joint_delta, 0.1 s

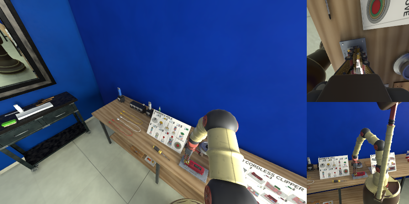R joints 24 16 47 95 0 22 -63, 467 -192 69, -1 0 -100, 63 -78 -1, 7. Torso joints 306. Base. Camera 64 176 1013, 80 -13 -59, -16 -99 0

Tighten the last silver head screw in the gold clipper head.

R502503498497493503800493 B500500500
